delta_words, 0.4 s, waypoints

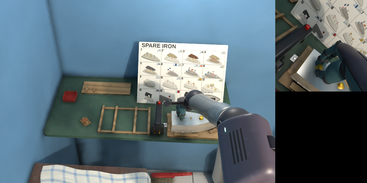R 195 1096 1037, 0 100 -1, -8 1 100, 8, tips 14 35 124, 24 58 125, 6 60 125, -10 43 56, -22 42 51. Base. Camera 2014, 0 67 74, 100 0 0

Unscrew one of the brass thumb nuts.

R right 1 up 1 away 1 ccw 28 close 8t500513496i499493498m501495498r500500500l501499500 B500500500
